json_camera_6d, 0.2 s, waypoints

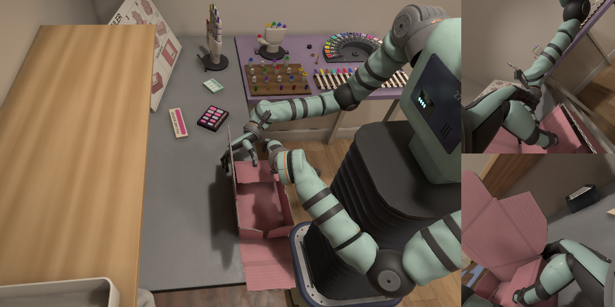R 29 38 973, 10 89 -44, -99 13 3, 70, tips 18 -2 104, 18 81 105, 4 81 105. L 114 21 945, -14 44 88, 15 89 -42, 61, tips 13 -5 105, 17 -81 106, 3 -76 105. Base. Camera 837, 5 -63 -77
{"right": {"position": [0.029, 0.038, 0.973], "rotation": [-0.087, -0.431, -0.898, -0.991, 0.130, 0.034], "gripper": 0.070, "thumb": [0.018, -0.002, 0.104], "index": [0.018, 0.081, 0.105], "middle": [0.004, 0.081, 0.105]}, "left": {"position": [0.114, 0.021, 0.945], "rotation": [0.978, -0.074, 0.194, 0.152, 0.893, -0.424], "gripper": 0.061, "thumb": [0.013, -0.005, 0.105], "index": [0.017, -0.081, 0.106], "middle": [0.003, -0.076, 0.105]}, "base": [0.000, 0.000, 0.000]}

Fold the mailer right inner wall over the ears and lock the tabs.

{"right": {"position": [0.029, 0.040, 0.975], "rotation": [-0.084, -0.429, -0.900, -0.991, 0.128, 0.031], "gripper": 0.065, "thumb": [0.010, 0.003, 0.104], "index": [0.018, 0.081, 0.105], "middle": [0.004, 0.081, 0.105]}, "left": {"position": [0.112, 0.022, 0.949], "rotation": [0.982, -0.061, 0.179, 0.132, 0.899, -0.418], "gripper": 0.061, "thumb": [0.013, -0.006, 0.105], "index": [0.017, -0.077, 0.106], "middle": [0.003, -0.076, 0.105]}, "base": [0.000, 0.000, 0.000]}
